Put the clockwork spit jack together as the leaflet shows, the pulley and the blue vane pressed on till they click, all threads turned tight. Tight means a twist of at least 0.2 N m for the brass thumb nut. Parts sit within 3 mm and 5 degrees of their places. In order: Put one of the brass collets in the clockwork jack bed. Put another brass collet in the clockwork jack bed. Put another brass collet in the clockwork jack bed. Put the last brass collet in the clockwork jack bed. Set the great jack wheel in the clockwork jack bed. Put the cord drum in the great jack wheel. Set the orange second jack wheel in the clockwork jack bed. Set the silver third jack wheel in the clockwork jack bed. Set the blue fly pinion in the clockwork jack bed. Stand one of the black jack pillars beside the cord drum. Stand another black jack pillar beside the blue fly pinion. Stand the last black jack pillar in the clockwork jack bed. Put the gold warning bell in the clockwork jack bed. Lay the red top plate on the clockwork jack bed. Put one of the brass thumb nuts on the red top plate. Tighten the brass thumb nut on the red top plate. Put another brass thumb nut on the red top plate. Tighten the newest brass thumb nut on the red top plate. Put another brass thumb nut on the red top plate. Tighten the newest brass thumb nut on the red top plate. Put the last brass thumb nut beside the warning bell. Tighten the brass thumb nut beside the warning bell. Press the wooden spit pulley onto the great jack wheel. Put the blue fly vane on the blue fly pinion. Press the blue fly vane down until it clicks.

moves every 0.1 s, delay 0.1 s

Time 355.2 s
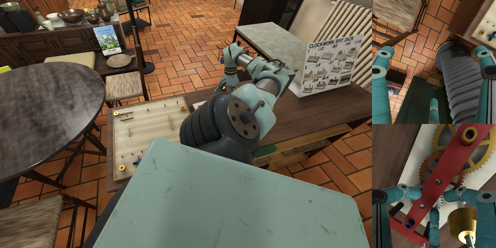C553 R558647404507597478466524591045t500468633i524516633m475515633e571575351 L384570258500600500534500594142t500582647i571459647m429459647e391518188 E429553

Ri500499500
R501491498m501499500
R501476499
R500461499500499500500t500501500
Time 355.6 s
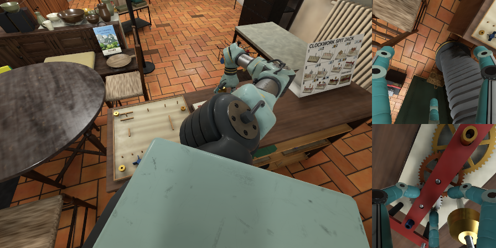C553 R558647404507597478466523591052t500466635i529517634m471517634e571575350 L384570258500600500534500594142t500582647i571459647m429459647e391518187 E429553

R500451498500496500500t500501499
R495451497501487500500
R488458496502473501500e507476499
R478472495502461502500e503483501
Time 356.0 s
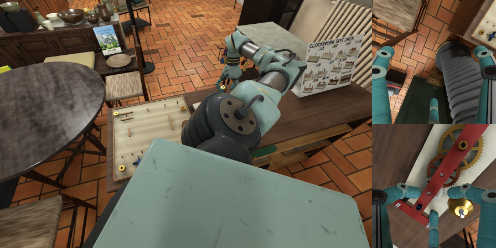C553 R558632404509597479462523589050t500467634i529517634m471516634e575566350 L384570258500600500534500594142t500582647i571459647m429459647e391518187 E429553

R469488494502455502500e499490503
R463500494502452502500e497496503
R460508493502451503500e494499506
R459511493502450504500e493502506
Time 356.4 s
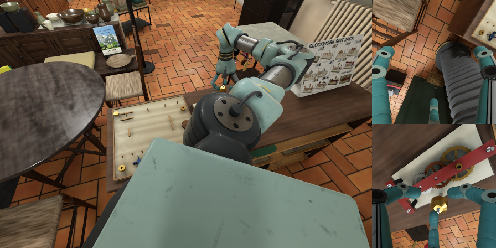C553 R548626403515598488423519560050t500467634i529517634m471516634e576561350 L384570258500600500534500594142t500582647i571459647m429459647e391518188 E429553

R459512492501449504500e492501507
R459511492501449504500e491500508
R459511493500449504500e489499510
R459511493499449504500e487500511
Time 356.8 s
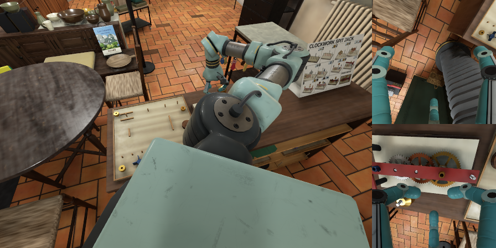C553 R534631401515599499401515505050t500467634i529517634m471516634e573562352 L384570258500600500534500594142t500582647i571459647m429459647e391518187 E429553

R459511493498449504500e484499513
R459511493498449504500e485498512
R460511494498450504500e482497514
R460511493497450504500e477496517
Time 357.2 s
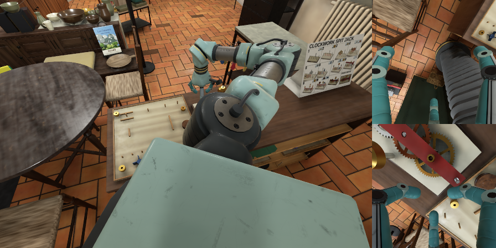C553 R519636400510599505417511446050t500467634i529517634m471516634e569561356 L384570258500600500534500594142t500582647i571459647m429459647e391518187 E429553

R460512494497449503500e473494519
R462515494496449502500e471494519
R466521495496449502500e466491521
R473526496496452501500e464487521
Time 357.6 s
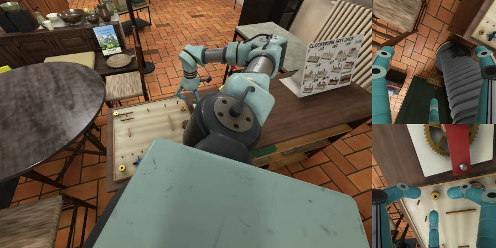C553 R505641398503600504463505407050t500467634i529517634m471516634e561559362 L385570258500600500534500594142t500582647i571459647m429459647e391518187 E429553

R483530497497456501500e465485519
R491525498498467501500e472489514
R496514498499481501500
hold
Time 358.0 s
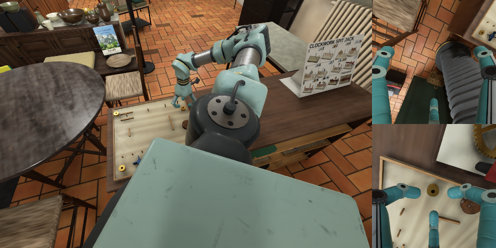C553 R497651397501600501515501401050t500467634i529517634m471516634e550555368 L385570258500600500534500594142t500582647i571459647m429459647e391518187 E429553

hold
hold
R501499499500500500500
R501499499
hold
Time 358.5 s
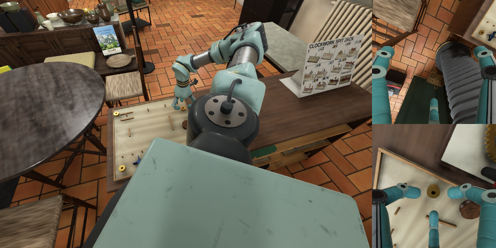C553 R497652397500600500522500402050t500467634i529517634m471516634e549555368 L385571258500600500534500594142t500582647i571459647m429459647e391518187 E429553

R501500499t500505499i496497499m504498499
R501504499
R500508499
R500510499i497498499m503498499
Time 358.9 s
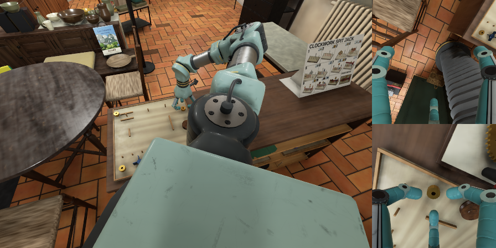C553 R497653397500600500522500402044t500470633i526515633m474515633e548555369 L385571258500600500534500594142t500582647i571459647m429459647e391518187 E429553

R499513499
R500517499t500496501i499500499m501500499
R500515499t500502500i499500500m501500500
R501509499
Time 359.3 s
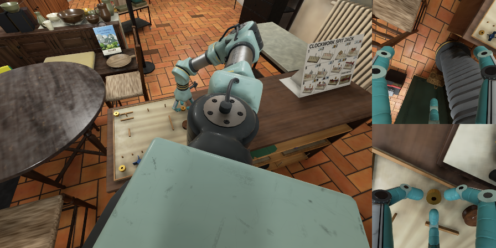C553 R497658397500600500522500402040t500471633i524514632m476513633e545555370 L385571258500600500534500594142t500582647i571459647m429459647e391518187 E429553

hold
hold
hold
Rt500504500i497498500m504498500
Ri496497500m504497500
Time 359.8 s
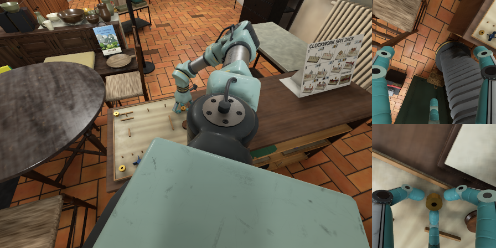C553 R497661398500600500522500402037t500474633i523514632m477514633e543555371 L385571258500600500534500594142t500582647i571459647m429459647e391518187 E429553

Rt500504500i496497500m504497500
Rt500503500i496497500m504497500
Rt500503500i496498500m505498500
Rt500503500i496498500m505498500
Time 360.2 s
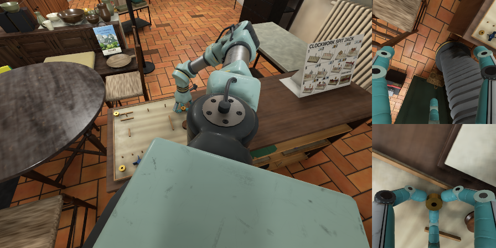C553 R497661398500600500522500402027t500478633i519511633m481511633e543555371 L385571258500600500534500594142t500582647i571459647m429459647e391518187 E429553

Rt500504500i499500500m505497500
Rt500500499i499500499m501499499
Rt500502497i494497496m505497496
Rt500505496i490495494m509495493
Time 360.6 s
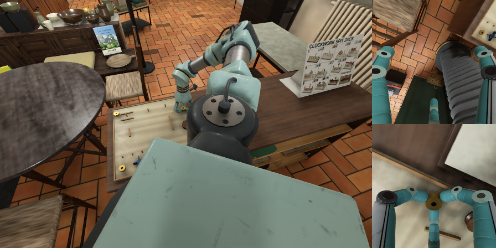C553 R497661398500600500522500402023t500480633i518510633m484509633e543555371 L385571258500600500534500594142t500582647i571459647m429459647e391518187 E429553

R501497499t500505497i492495495m508496494
R501488499500496500500i493496496m508496495
R500479498500489500500
R500474498500476500500
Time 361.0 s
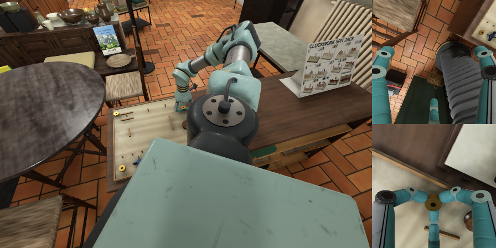C553 R497659397500600500524500403021t500480632i516509632m485509632e543555370 L385571258500600500534500594142t500582647i571459647m429459647e391518187 E429553

R500473498500462500500i492496496
R501475499500453500500t500506497i491496495m509495495
R502476498500450500500t500507496i490495494m510495494
R504477497500450500500
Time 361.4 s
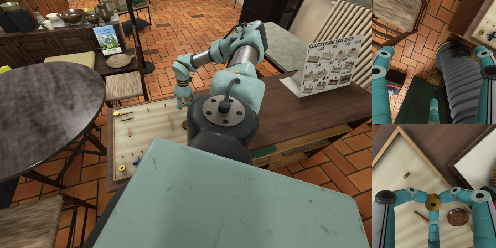C553 R497651397500600500564500423021t500480632i516509632m485509632e549554369 L385571258500600500534500594142t500582647i571459647m429459647e391518187 E429553

R507477497500449500500m510494494
R509478496500449500500
R512479494500449499500
R514481493500449499500
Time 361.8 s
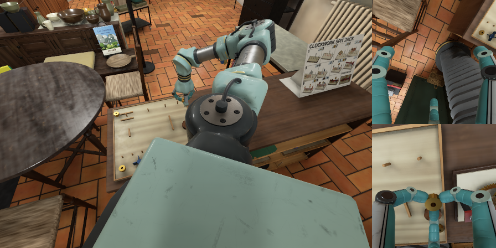C553 R499643397500600500596500473020t500481632i516509632m485509632e554552366 L385571258500600500534500594142t500582647i571459647m429459647e391518187 E429553

R516483493500449500500e515494492
R517486492500449500500e516495491
R518488492500449500500e516494490
R519489491500449500500e514493491
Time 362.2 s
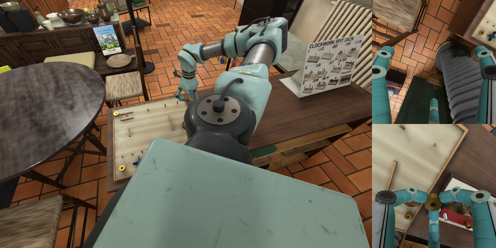C553 R504638394500600500594500533020t500481632i516509632m485509632e559550363 L385571258500600500534500594142t500582647i571459647m429459647e391518187 E429553

R520489491499449500500e515491490
R520489491499449500500e513491491
R520489492500449500500e512490491
R519489492500449500500e513488490
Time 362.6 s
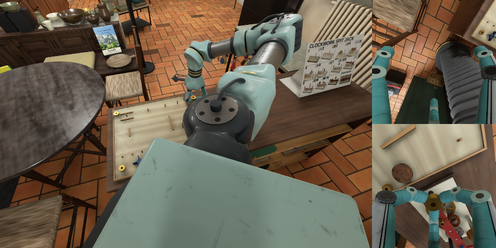C553 R511635392500600500558500582020t500481632i516509632m485509632e565547359 L385570258500600500534500594142t500582647i571459647m429459647e391518187 E429553

R519490491500449500500e512488490
R519493491500449500500e510488491
R519498491500450500500e507489493
R516505493500452500500e504492496
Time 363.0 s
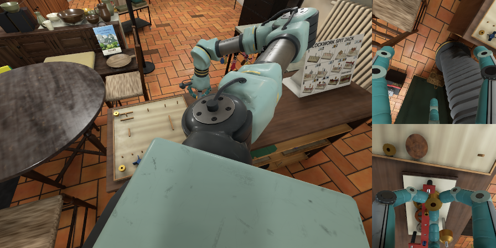C553 R517633389500600500500500600020t500481632i516509632m485509632e570542355 L385570258500600500534500594142t500582647i571459647m429459647e391518187 E429553

R511512495500457500500e498496501
R505510497500470500500e496499503
Re495501504
hold
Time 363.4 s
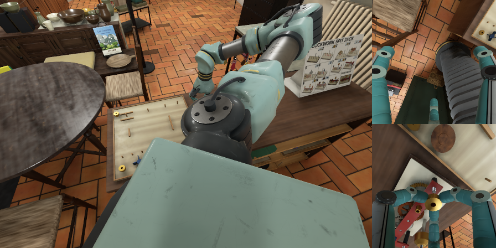C553 R521636388500600500455500590020t500481632i516509632m485509632e571540354 L384571258500600500534500594142t500582647i571459647m429459647e391518187 E429553

hold
hold
R503487500501506500500
R507477501501511500500
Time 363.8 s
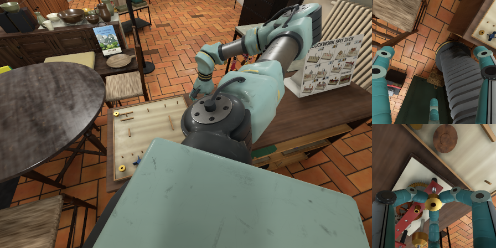C553 R521636388500600500454500589020t500481632i516509632m485509632e571540355 L385571258500600500534500594142t500582647i571459647m429459647e391518187 E429553

R516474504500517500500
R527480508500522500500e515495486
R539490513500527500500e516500485
R549497517500532500500e517503484
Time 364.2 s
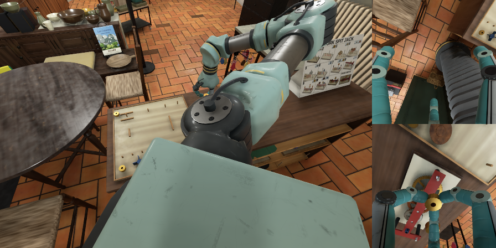C553 R527629390500600500474500597020t500481632i516509632m485509632e575538351 L385571258500600500534500594142t500582647i571459647m429459647e391518187 E429553

R557502519500537500500e515506486
R562503521500540500500
R563504522501541500500
R564504522501541500500
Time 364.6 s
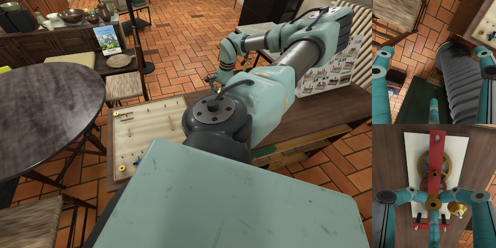C553 R546630397500600500518500598020t500481632i516509632m485509632e580539345 L384571258500600500534500594142t500582647i571459647m429459647e391518187 E429553

R564503522501541500500e506512495
R565503522500541500500t500506497i490494494m509493494e503516498
R564503522500541499500e499518502
R561504521500539499500
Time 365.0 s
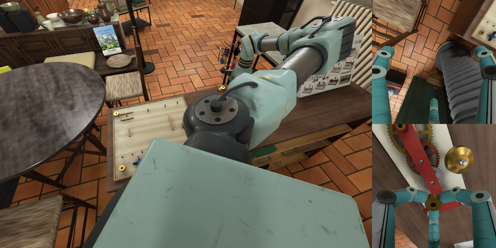C553 R568632405500600500563501578020t500481632i516508632m485508632e583542342 L384571258500600500534500594142t500582647i571459647m429459647e391518187 E429553

R552505518501535499500
R543507514501529500500
R529513509501523500500
R519518505501519499500
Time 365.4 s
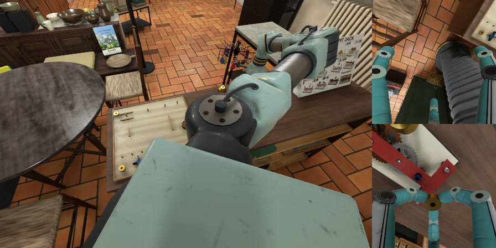C553 R586634411500600500589500546020t500480632i516508632m485508632e581549345 L384570258500600500534500594142t500582647i571459647m429459647e391518187 E429553

R509515502500512499500
hold
hold
R501498499
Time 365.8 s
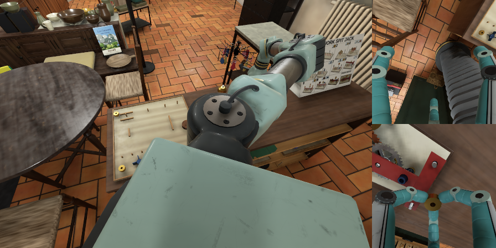C553 R589639412500600500594500533020t500480632i516508632m485508632e579554347 L384570258500600500534500594142t500582647i571459647m429459647e391518187 E429553

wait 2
R500506498
R500513498
R500514498
R500510499
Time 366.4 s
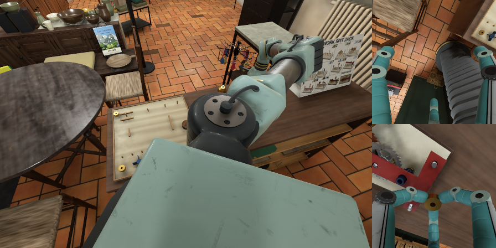C553 R589641412500600500594500534020t500480632i516508632m485508632e578555348 L384570258500600500534500594142t500582647i571459647m429459647e391518187 E429553

R500504498501500500500
R500501498t500507496i491494494m510495494
R501499497
hold
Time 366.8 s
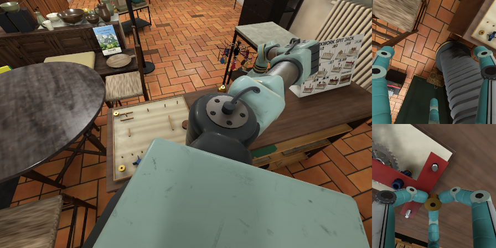C553 R589644412500600500594500534020t500480632i516508632m485508632e578557348 L384570258500600500534500594142t500582647i571459647m429459647e391518187 E429553

hold
R501499498
R501499497
hold
hold
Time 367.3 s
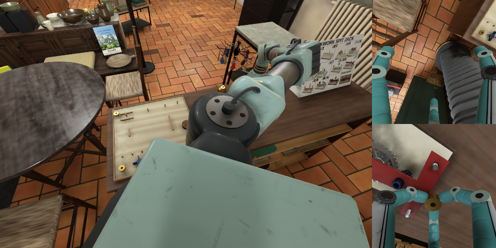C553 R589644412500600500594500534020t500481632i516508632m485508632e578557348 L384570258500600500534500594142t500582647i571459647m429459647e391518187 E429553

R500499498
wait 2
R500500499
hold
R500501499t500506497m509493493
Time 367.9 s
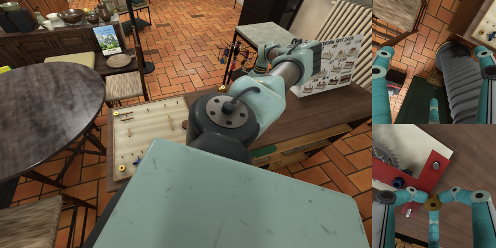C553 R589644412500600500594500534020t500481631i516508632m485508632e579557347 L384570258500600500534500594142t500582647i571459647m429459647e391518187 E429553

hold
R501501498
hold
hold
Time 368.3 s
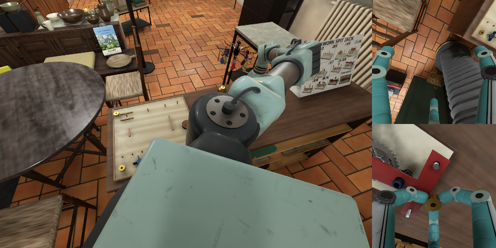C553 R589645412500600500594500534020t500481631i516508632m485508632e578557348 L384570258500600500534500594142t500582647i571459647m429459647e391518188 E429553

R501501497
hold
hold
R501501497
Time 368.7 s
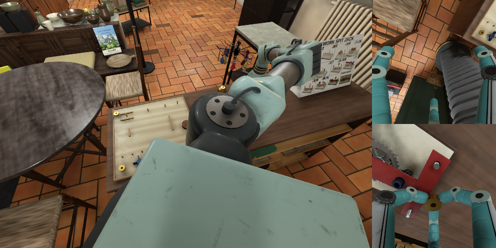C553 R589645411500600500594500534020t500481630i516508632m485508632e579557347 L384570258500600500534500594142t500582647i571459647m429459647e391518188 E429553

R501501496
hold
Rt500505499
hold
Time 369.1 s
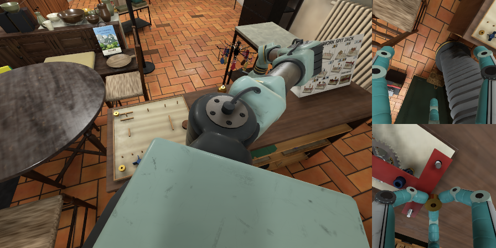C553 R589645411500600500594500534020t500481630i516508632m485508632e579557347 L384570258500600500534500594142t500582647i571459647m429459647e391518188 E429553

hold
R501490498
R501481498
R496478500
R489481501
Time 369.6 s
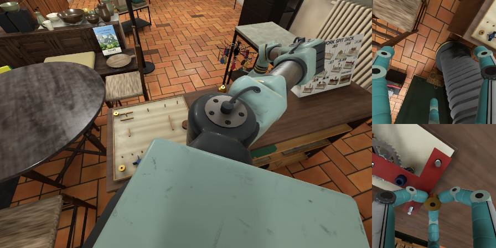C553 R589643411500600500594500534020t500480632i516508632m485507632e580555346 L384570258500600500534500594142t500582647i571459647m429459647e391518187 E429553

R478489503
R470495505e494499506
R466499506e492501509
R468500506
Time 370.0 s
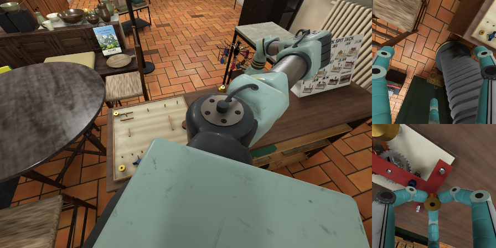C553 R583638412501600500594499534020t500480632i516508632m485507632e579551347 L384570258500600500534500594142t500582647i571459647m429459647e391518188 E429553

R479500503
hold
hold
R500498498500500501500
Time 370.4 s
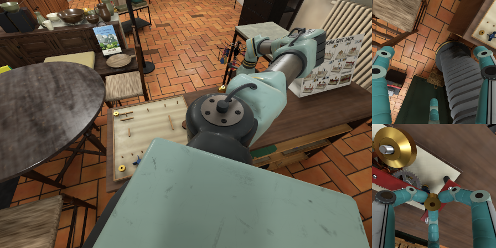C553 R575639414501600500594499534020t500480632i516508632m485507632e578551349 L384570258500600500534500594142t500582647i571459647m429459647e391518187 E429553

hold
R500498499
Rt500507496m509495494
R500498499500498500500
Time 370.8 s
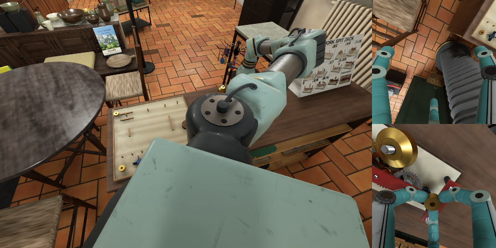C553 R574639414500600500594500534020t500480632i516508632m485507632e577551349 L384570258500600500534500594142t500582647i571459647m429459647e391518187 E429553

R499500498500485500500
R498503498500472500500
R498508498500473500500
R498511498500483500500
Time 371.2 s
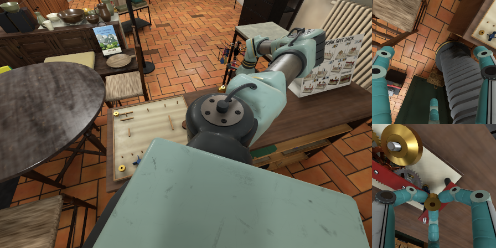C553 R574639414500600500588500547020t500480632i516508632m485508632e577551349 L384570258500600500534500594142t500582647i571459647m429459647e391518187 E429553

R499511499
R500508499
R501504498
R501500497
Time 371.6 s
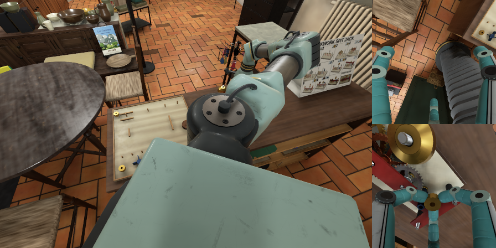C553 R574643414500600500580500560020t500480632i516508632m485508632e576553350 L384570258500600500534500594142t500582647i571459647m429459647e391518187 E429553

hold
R501498497
hold
R501499497
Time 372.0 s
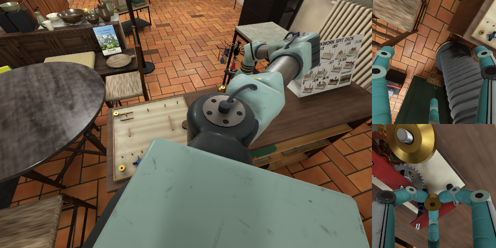C553 R574644413500600500580500560020t500480632i516508632m485508632e576553350 L384570258500600500534500594142t500582647i571459647m429459647e391518187 E429553

hold
R501499497
hold
hold
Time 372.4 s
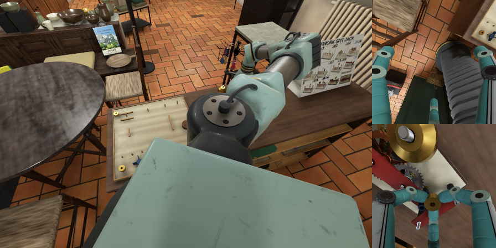C553 R574644413500600500580500560020t500480632i516508632m485508632e577553349 L384570258500600500534500594142t500582647i571459647m429459647e391518187 E429553

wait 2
R501496498
R500488498
R501478499500499500500
R503473504500497500500e499489502
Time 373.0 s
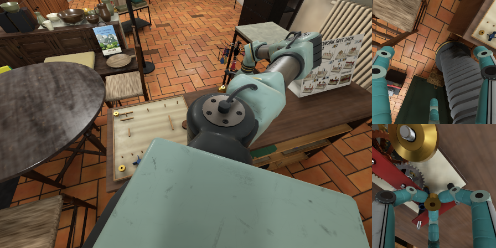C553 R574643412500600500580500560020t500480632i516508632m485508632e577553349 L384570258500600500534500594142t500582647i571459647m429459647e391518187 E429553

R506475510500494500500t500508496i491494494m508494495e494494505
R509482517500493500500
R511490521500492500500
R510499519500493500500
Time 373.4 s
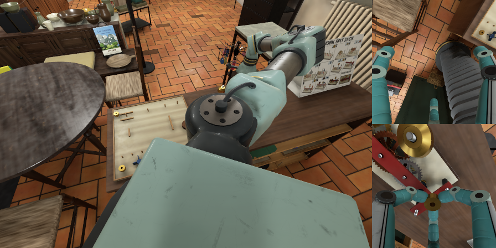C553 R576635416500600500577500564020t500480632i516507632m485508632e576550350 L384570258500600500534500594142t500582647i571459647m429459647e391518188 E429553

R508506514500494500500
R505506507
hold
hold
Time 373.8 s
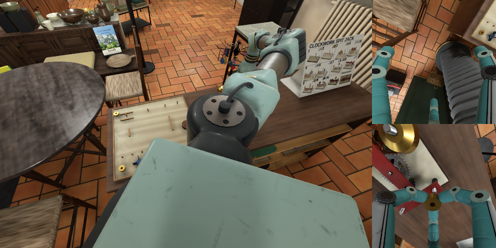C553 R579637421500600499572501569020t500480632i516507632m485508632e570554355 L384571258500600500534500594142t500582647i571459647m429459647e391518187 E429553

hold
hold
R501504499
R502508499
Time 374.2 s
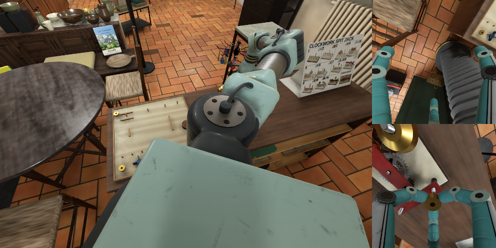C553 R579637422500600500572500570020t500480632i516507632m485508632e570554356 L384570258500600500534500594142t500582647i571459647m429459647e391518187 E429553

R502510499
R501509499
R500509499501500500500
R501509498
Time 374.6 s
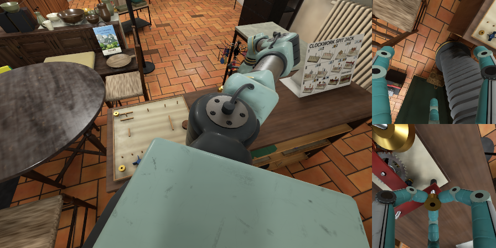C553 R579641422500600500572500570020t500480632i516507631m485507632e568557357 L384570258500600500534500594142t500582647i571459647m429459647e391518187 E429553

R501506498
hold
hold
hold
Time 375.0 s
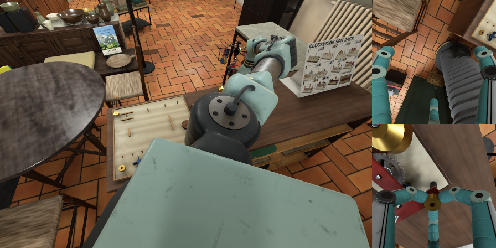C553 R579643422500600500572500570020t500480632i516507632m485507632e568559357 L384571258500600500534500594142t500582647i571459647m429459647e391518187 E429553

R502500498500509500500
R502500498500521500500
R502500497500540500500
R502500497500556500500
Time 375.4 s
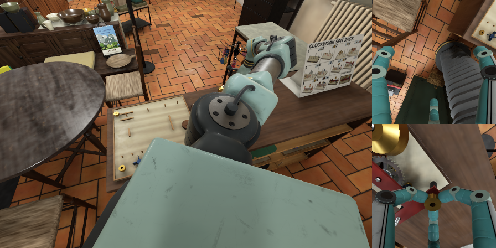C553 R579643422500600500578500563020t500480632i516507632m485508632e568559357 L384571258500600500534500594142t500582647i571459647m429459647e391518188 E429553

R501500497500566500500e501503499
R501500496500569500500
R501500496500570500500
R500500496500571500500
